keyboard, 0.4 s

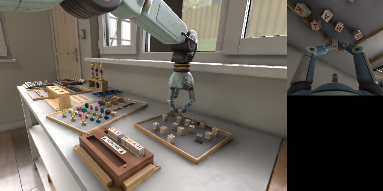R 147 199 569, 4 100 5, -84 1 54, 80, tips 0 -16 146, 14 8 147, -97 56 127. Base. Camera 1003, 1 25 97, 100 -2 0

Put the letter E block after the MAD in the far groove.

> a28 r32 s22 k2 e23 j1 x15
